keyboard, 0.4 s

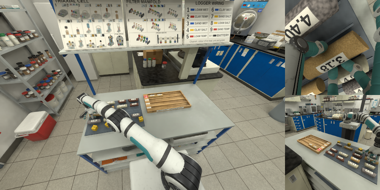R -451 758 550, -3 99 15, -17 -15 97, 32, tips 0 -27 146, 92 -30 144, 13 19 146, -13 19 146, -100 -33 140. Base. Camera 1663, 0 68 74, 100 0 0

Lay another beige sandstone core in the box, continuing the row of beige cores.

> d37 r57 w6 x15
